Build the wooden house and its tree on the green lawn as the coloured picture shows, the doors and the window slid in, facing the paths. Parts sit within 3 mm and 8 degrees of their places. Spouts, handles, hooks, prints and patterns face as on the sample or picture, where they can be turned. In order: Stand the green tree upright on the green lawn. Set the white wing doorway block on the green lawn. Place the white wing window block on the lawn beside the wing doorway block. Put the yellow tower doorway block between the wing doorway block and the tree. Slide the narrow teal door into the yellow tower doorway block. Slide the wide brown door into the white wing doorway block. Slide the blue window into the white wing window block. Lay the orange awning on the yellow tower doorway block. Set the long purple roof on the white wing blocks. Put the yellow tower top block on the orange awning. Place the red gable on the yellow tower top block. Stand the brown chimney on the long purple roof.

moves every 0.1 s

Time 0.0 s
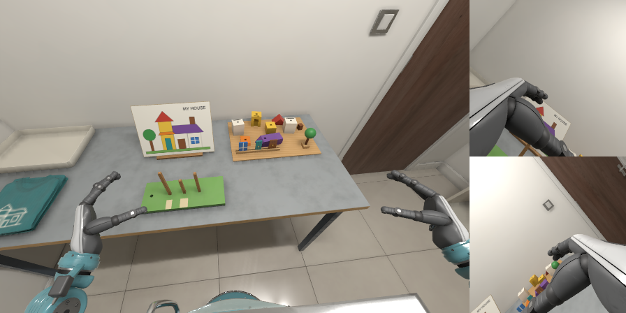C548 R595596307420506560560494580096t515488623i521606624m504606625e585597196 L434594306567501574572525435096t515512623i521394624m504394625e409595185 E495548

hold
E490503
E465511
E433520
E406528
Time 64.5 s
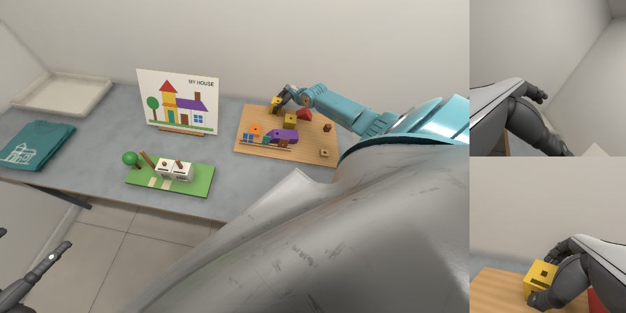C558 R549642413447582521538500593062t515508624i521585626m504585626e588581314 L404591261515501599596525485096t515512623i521394624m504394625e448592146 E462558

hold
hold
Rt500505500i500495500m500495500
hold
Rt500505500m500494500
Rt500504500i500495500m500494500
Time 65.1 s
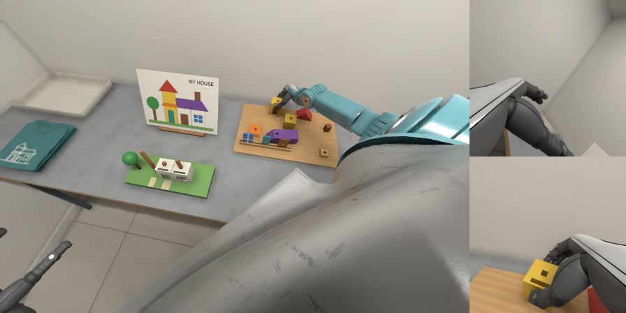C558 R549642413447582522538500593052t515513624i521580626m504580626e588581314 L404591261515501599596525485096t515512623i521394624m504394625e448592146 E462558

Rt500504500i500495500m500494500
Rt500504500i500495500m500494500
Rt500499500i500494500m500499499
Rt500504500i500497500m500498499
Rt500514498i499493498m500495498
Rt501524496i499488497m500493498
Rt502525495i499486497m501492498
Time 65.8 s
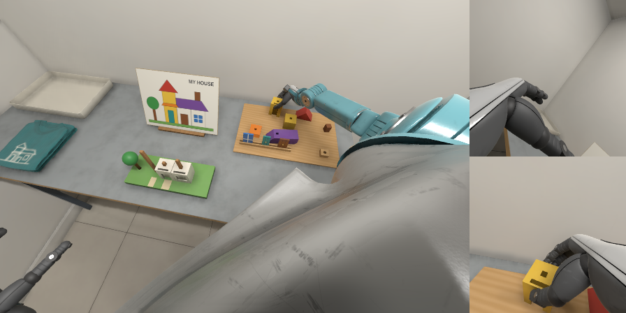C558 R549642413447582521538500593045t515515624i521575625m504575625e588581314 L404591261515501599596525485096t515512623i521394624m504394625e448592146 E462558

Rt502525495i500485497m501490498
hold
hold
R497488497i499485497
R491476493
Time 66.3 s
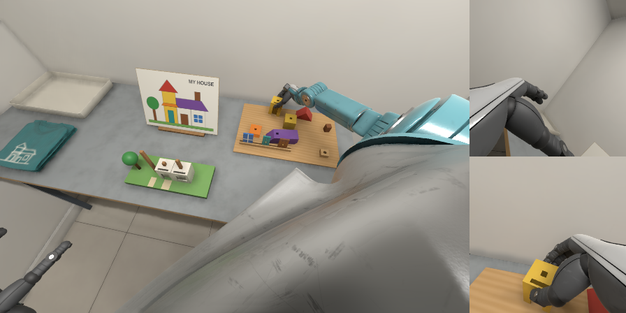C558 R549641412448582521538500593044t515515624i521575625m504575625e589581313 L404591261515501599596525485096t515512623i521394624m504394625e448592146 E462558

R478474483
R466480473e506507485
R461483468500499500500
R460484468500498501500
R459486467500498501500
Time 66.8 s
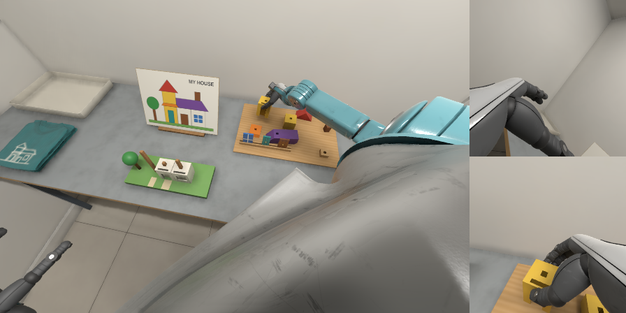C558 R532629399447582521537499593044t515515624i521574625m504575625e591584306 L404591261515501599596525485096t515512623i521394624m504394625e448592146 E462558

R458487467500497500500
R458487467500497500500
R459487467500497500500e488512496
R459487467500497500500e486511498
R459486467499497501500e482513499
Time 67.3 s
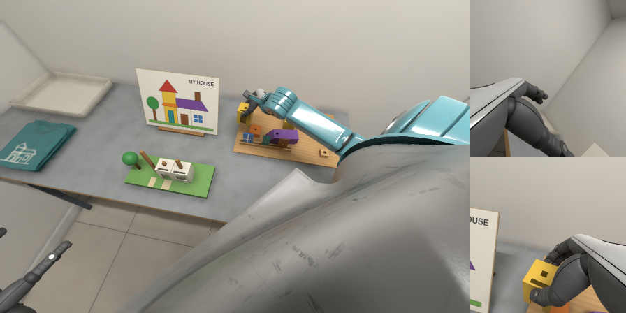C558 R510623381447582519533499595044t515515624i521574625m504575625e585592302 L404591261515501599596525485096t515512623i521394624m504394625e448592146 E462558

R458486468499497501500e478514499
R458487468500497500500e474514500
R458487468500497500500e471514501
R458487468500497500500e468514501
R458486470500497500500e464513501
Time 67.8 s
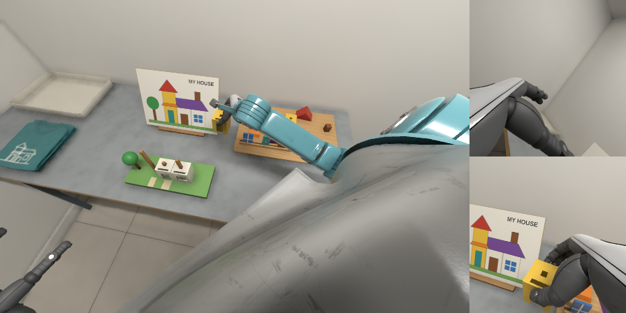C558 R488615364446582517528499596044t515515624i521574625m504575625e570600302 L404591261515501599596525485096t515512623i521394624m504394625e448592146 E462558

R457485471500497500500e461511501
R456486471499497500500e458509501
R455487472499497500500e456506500
R454488474500497501500e455504499
R453488475500497501500e455501498
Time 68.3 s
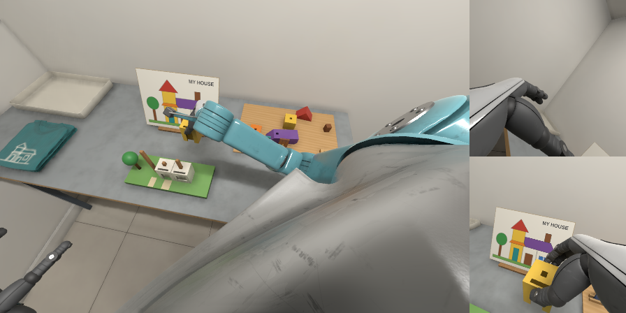C558 R462608348444582513523500597044t515515624i521574625m504575625e548604302 L404591261515501599596525485096t515512623i521394624m504394625e449592146 E462558

R453489476500497500500e455498500
R452489477500497500500e457491507
R452489478e458489506
R453489479500498500500e457488499
R457491479e460489494
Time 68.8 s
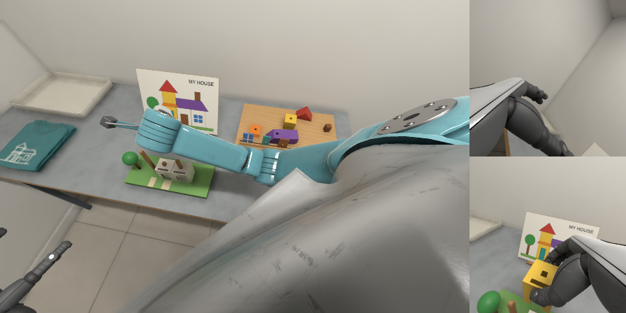C558 R438602337444582511519499598044t515515624i521574625m504575625e524600303 L404591261515501599596525485096t515512623i521394624m504394625e449592146 E462558

R462493482
R471498487500499501500
R481501491e486493499
R491502496e494495504
hold
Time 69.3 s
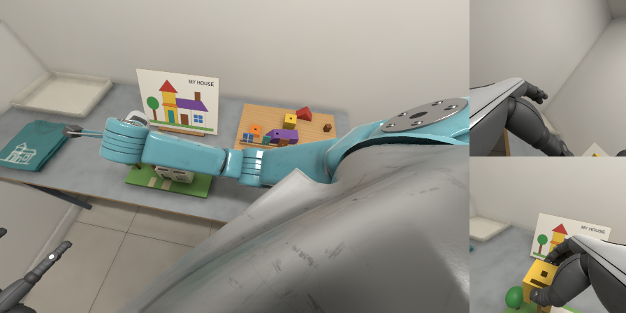C558 R425602330444582511518499598044t515515624i521574625m504575625e512596302 L404591261515501599596525485096t515512623i521394624m504394625e448592146 E462558

R500500500
hold
hold
R500502501499500498500
R499505501499500497500e498495507
R498507501e500495509
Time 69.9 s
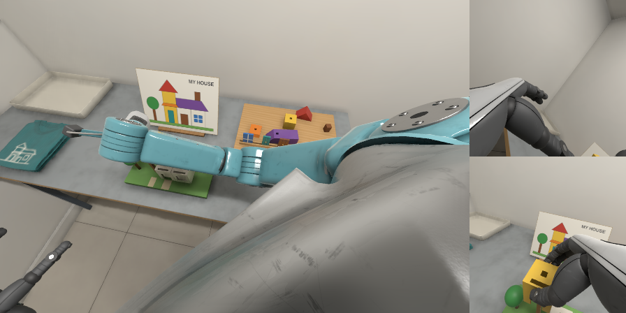C558 R424602330445583510518500598044t515515624i521574625m504575625e512595303 L404591261515501599596525485096t515512623i521394624m504394625e448592146 E462558

R500509501e503498507
R500511500
R500515500
R500520500
R500524500
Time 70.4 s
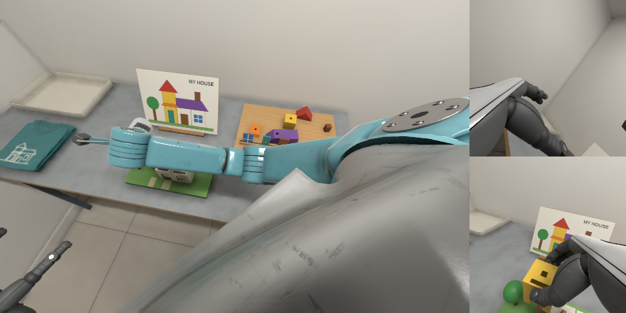C558 R424609331446583510518500598044t515515624i521574625m504575625e514596303 L404591261515501599596525485096t515512623i521394624m504394625e448592146 E462558

R501528500
R501532499e508506496
R500535499e508505496
R500536500e506505495
R500535500
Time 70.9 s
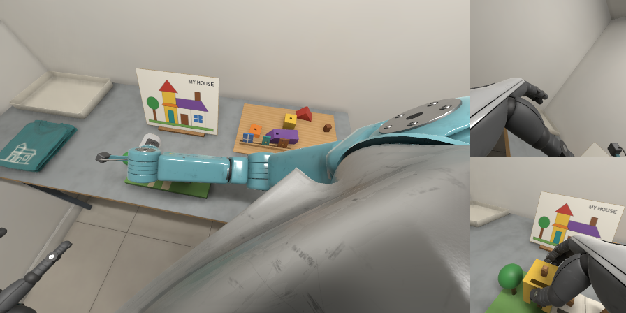C558 R424627331446583510518500598044t515515624i521575625m504575625e518599301 L404591261515501599596525485096t515512623i521394624m504394625e448592146 E462558

R500533500
R500526499t502525495i500485497m499491498
R500518500
R500508500
hold
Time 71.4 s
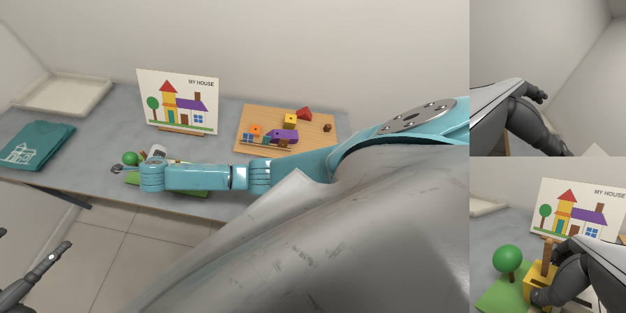C558 R424639331446583510518500598044t515515624i521575625m503575626e519601298 L404591261515501599596525485096t515512623i521394624m504394625e448592146 E462558

hold
Rt501513498i500492499m500496499
Rt500501500i499500500m500499500
R500501500t500499500i500501500m500501500
Rt500498500i500501500m500502500
Rt500498500i500502500m500502500
Rt500498500i500503500m500503500
Rt500495500i500507500m500507500
Rt500498500m501506500
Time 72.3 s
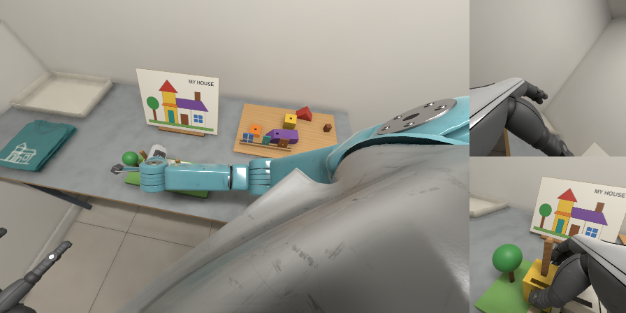C558 R424639331446583510518500598054t515511624i521580626m503580626e519601298 L404591261515501599596525485096t515512623i521394624m504394625e448592146 E462558

Ri500504500
Ri500501500
hold
hold
R502495500
R504486499
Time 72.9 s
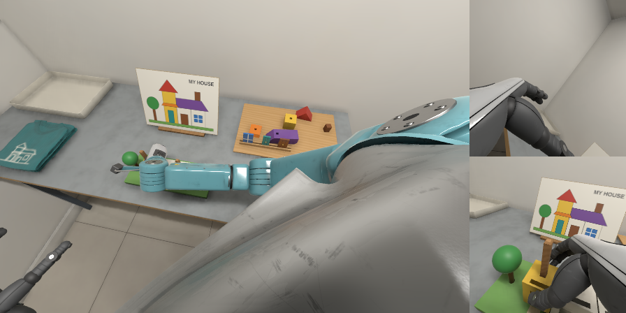C558 R425638331446583510518500598059t515510624i521583626m504584626e519601298 L404591261515501599596525485096t515512623i521394624m504394625e448592146 E462558

R507481499
R510479498e507500507
R510481498
R509485499
R506491499
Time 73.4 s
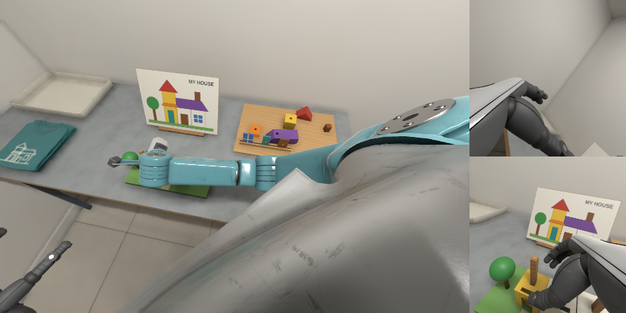C558 R429628330446583510518500598059t515510624i521583626m504584626e523601300 L404591261515501599596525485096t515512623i521394624m504394625e448592146 E462558

R503496499
hold
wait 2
Rt500498500i499503500m500495498
Rt500491501i498511501m500481489
Rt500483500i496515500m501463468
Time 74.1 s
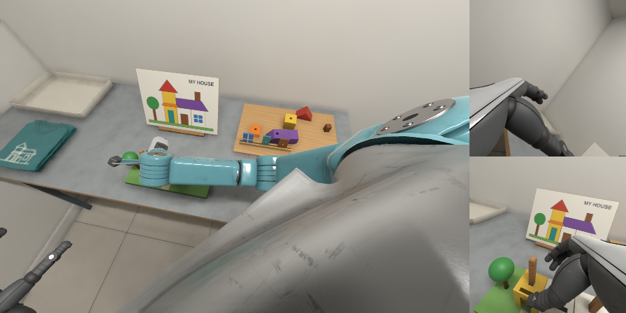C558 R430628330446583510518500598061t515504625i520591626m504570619e523601301 L404591261515501599596525485096t515512623i521394624m504394625e448592146 E462558

Rt500481499i495518498m502467460
Rt500487498m502481463
Rm501495479
hold
Rm500500496
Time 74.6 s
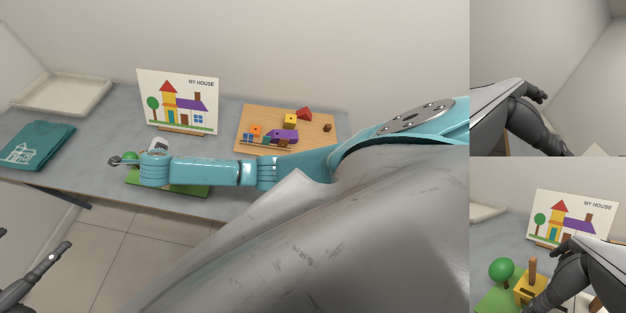C558 R430628330446583510518500598071t515488623i516605624m506544576e523601301 L404591261515501599596525485096t515512623i521394624m504394625e448592146 E462558

R500497500t500502501i500498501
R500486500t500508501i500493501m500500499
R500472500t500511501i500489501
R500459500t500513501i500488501e490492509
R501451500i500492499e487489511
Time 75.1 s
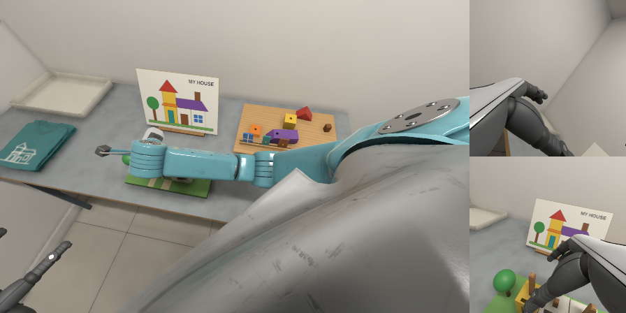C558 R430614330446583510518500598051t515501627i516592626m506544574e521600302 L404591261515501599596525485096t515512623i521394624m504394625e448592146 E462558

R508450499t500505499i500491499e490490511
R518455498500499499500t500503498i500490499
R532472497500494496500t500507499i500488500
R544489498499490492500t500510499i500495500
R550496503499485489500t500511500i500495500
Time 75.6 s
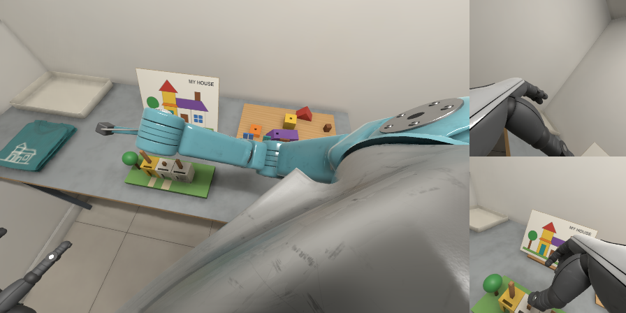C558 R445598328451587504508500600035t515511624i516579625m506544574e525598309 L404591261515500599596525485096t515512623i521394624m504394625e448592146 E462558

R550496509500481486500t500502500i500497500e543494525
R550494514501479485500t500507500i500488499m500500498e544487529
R548491517502479485500t500502500i500498500m500500501e543483528
R547489518503479485500t500504500m500500501
R546488519504479486500m500500501
